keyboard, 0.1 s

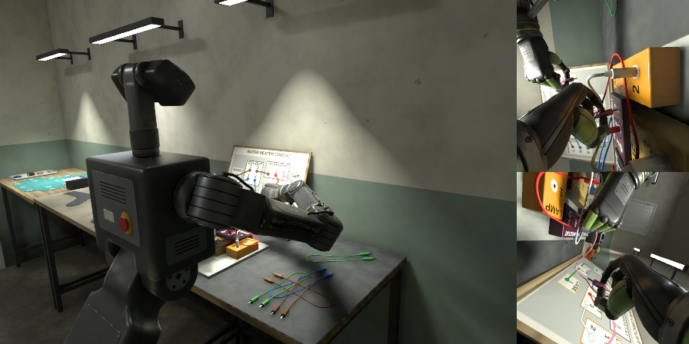R 36 401 1303, 7 44 90, -99 -11 13, 1, tips 19 34 106, 20 55 108, 7 45 63, -10 43 56, -22 42 51. L -98 490 1263, -2 62 78, -99 11 -12, 0, tips 17 -35 106, 19 -55 108, 6 -45 63, -10 -43 56, -22 -42 51. Base. Camera 564, -1 21 98, 100 4 0

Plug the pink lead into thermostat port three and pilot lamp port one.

R> x1 L> d1 s3 x1
